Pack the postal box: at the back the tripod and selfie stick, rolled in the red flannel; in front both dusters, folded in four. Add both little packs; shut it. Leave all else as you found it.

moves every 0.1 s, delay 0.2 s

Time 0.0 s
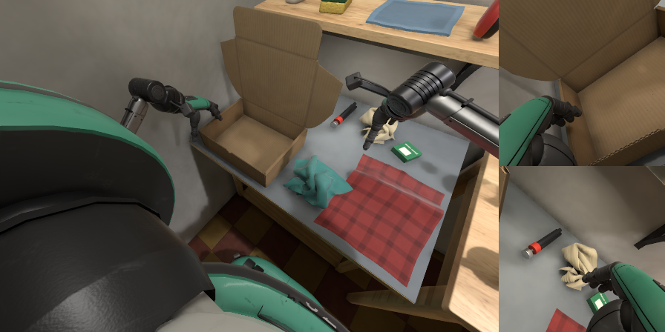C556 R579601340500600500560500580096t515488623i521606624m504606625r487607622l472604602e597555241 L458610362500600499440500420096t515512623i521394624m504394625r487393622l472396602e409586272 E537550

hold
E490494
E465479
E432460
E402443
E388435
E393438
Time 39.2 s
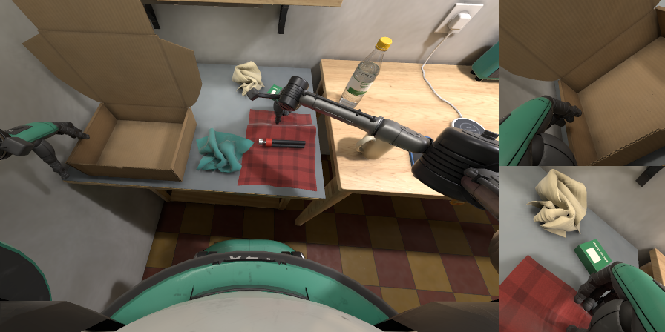C563 R527632367500600500510500600025t515526625i521567626m504566626r488563622l472565609e587567284 L388607312500600500499500400096t515512623i521394624m504394625r487393622l472396602e402584210 E500555

Ri500493500m500494500r500494500l500494500
Rt500506500i500497499m500494500r500494500l500494500
Rt500506500m500494500r500494500l500494500
Rt500506500m500494500r500494500l500494500
R500502499t500506499m500494499r500494499l500494500
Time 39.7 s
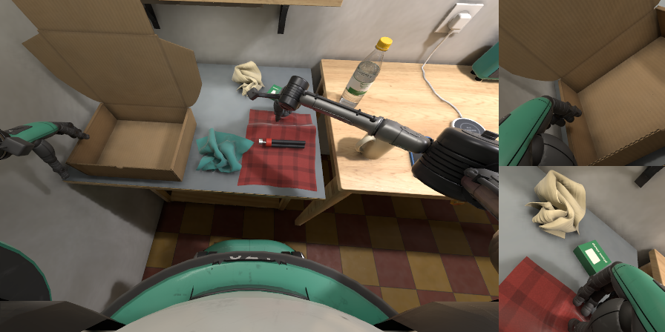C563 R527632367500600501510499600012t515534625i521565627m504557626r488554622l472557609e587567284 L388607312500600500499500400096t515512623i521394624m504394625r487393622l472396602e402584210 E500555

Rt500507499m500494499l501495500
Rt500508500m500494500
R501502500t500502500m500494500r500499500
Rt501512496i500493498m500497498r500502500l500502500
Rt502523491i499487497m501493496r500501500l500501500
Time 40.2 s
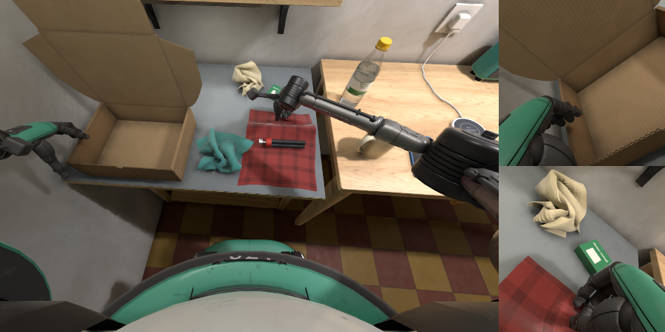C563 R527631367500600500510500600004t515538626i521563626m504551627r487547621l473550610e587567284 L388607312500600500499500400096t515512623i521394624m504394625r487393622l472396602e402584210 E500555

Rt504532485i499483494m501491494
Rt503528486m501490495
hold
hold
hold
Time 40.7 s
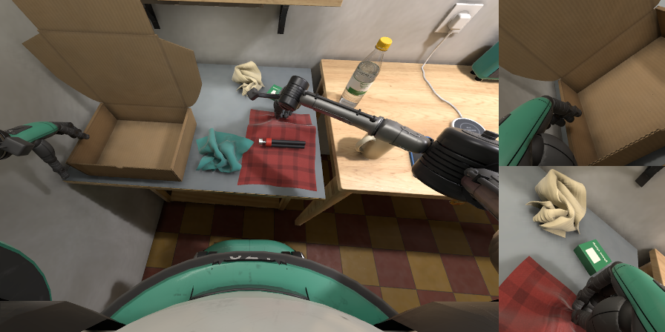C563 R528632367500600500510500600000t515545624i520556624m504551626r487548621l473551610e587567284 L388607312500600500499500400096t515512623i521394624m504394625r487393622l472396602e402584210 E500555

hold
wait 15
R500498499501500500500
R500496499
R500495499502499500500
R500494499
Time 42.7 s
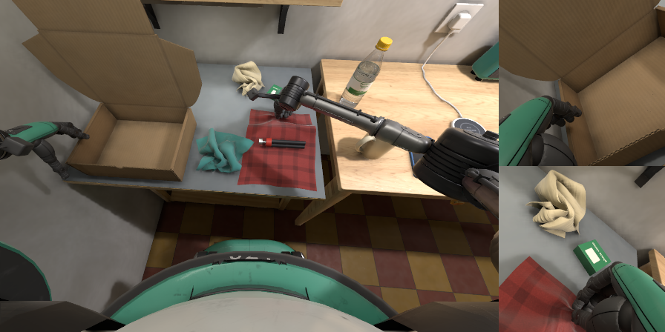C563 R528631367500600501509499600000t515545624i520556624m504551626r487548621l473550610e587567284 L388607312500600500499500400096t515512623i521394624m504394625r487393622l472396602e402584210 E500555

R500493499502500500500
R500492499
R500493499501500500500
R500494499501500500500
R500496499501500500500
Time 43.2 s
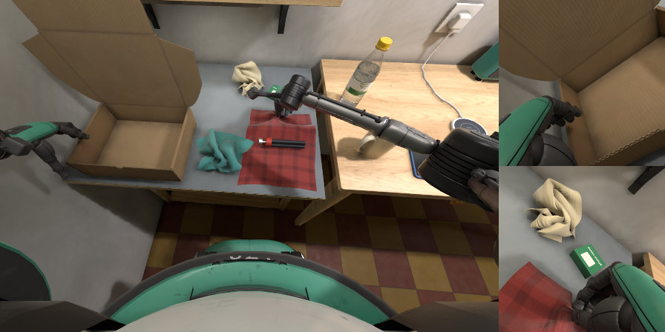C563 R528628366500600504509496600000t515545624i521556624m504551626r487548621l473550610e589567283 L388607312500600500499500400096t515512623i521394624m504394625r487393622l472396602e402584210 E500555

hold
hold
hold
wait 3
R501494498502499500500
R501487496504498500500
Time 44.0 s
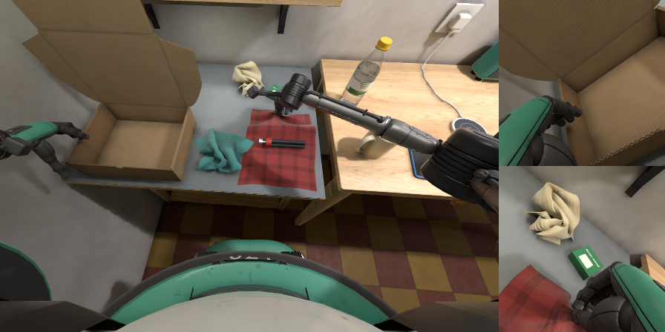C563 R527626366500600505509495599000t515545624i521556624m504551626r487548621l473550610e589567283 L388607312500600500499500400096t515512623i521394624m504394625r487393622l472396602e402584210 E500555

R501485495504497500500
R500486494504497500500
R500487494504497500500
R500487494504497499500
R500488493504497499500
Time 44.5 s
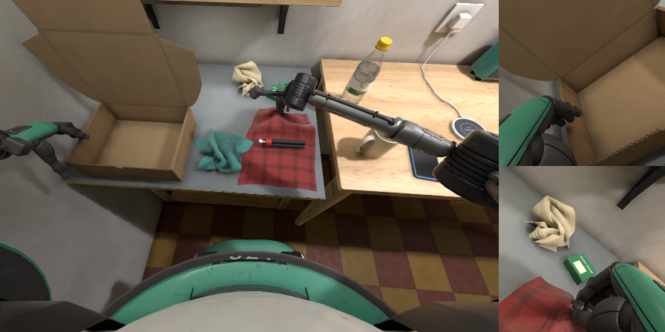C563 R528620364500599512505488599000t515545624i521556624m504551626r487548621l473550610e593566281 L388607312500600500499500400096t515512623i521394624m504394625r487393622l472396602e402584210 E500555

R500489492504497500500
R500489492504497500500
R500489492503497500500e510494496
R500490490503497500500
R500491489503497501500
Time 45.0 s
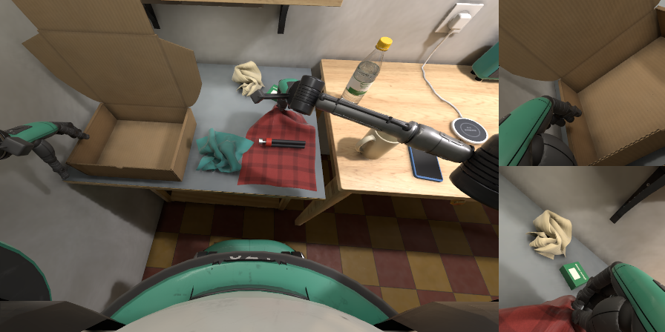C563 R528614360500598519499481598000t515545624i521556624m504551626r487548621l473550610e598564278 L388607312500600500499500400096t515512623i521394624m504394625r487393622l472396602e402584210 E500555

R500492488503497501500
R501491488503497500500
R500491487503497500500
R500492487503497500500
R499493487503497500500
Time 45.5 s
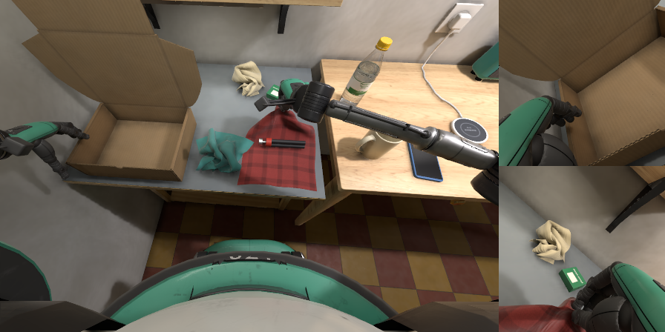C563 R528609355498597525494475597000t515545624i521556624m504551626r487548621l473550610e604562275 L388607312500600500499500400096t515512623i521394624m504394625r487393622l472396602e402584210 E500555

R499494486502497500500
R500495486502497500500
R500496486503496501500
R500497487503496501500
R500497486502496500500
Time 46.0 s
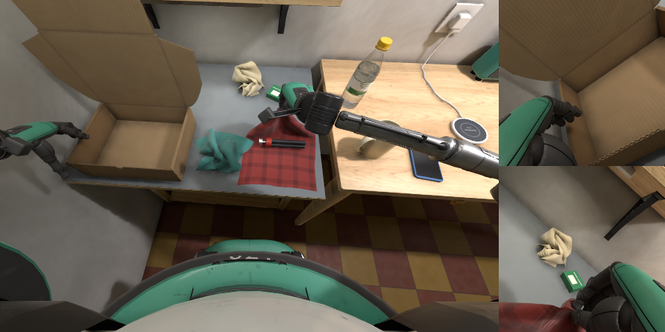C563 R527606347496595530488470595000t515545624i521556624m504551626r487548621l473550610e608561270 L388607312500600500499500400096t515512623i521394624m504394625r487393622l472396602e402584210 E500555

R500498486502496500500
R499499485502496500500e508494493
R500499485502496501500
R500498486502496501500
R500499485502496500500
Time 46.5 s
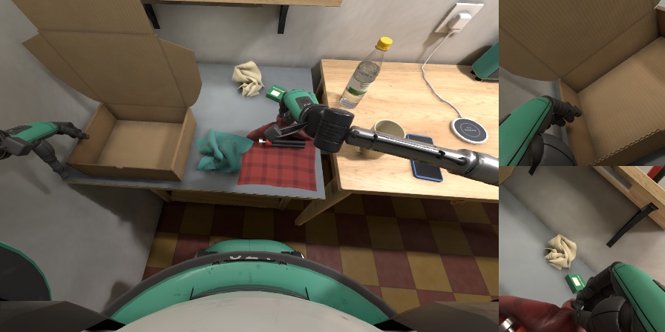C563 R527604340493594534482466592000t515545624i521556624m504551626r487548621l473550610e613560265 L388607312500600500499500400096t515512623i521394624m504394625r487393622l472396602e402584210 E500555

R500499486502496500500
R499500491
hold
hold
R500499500
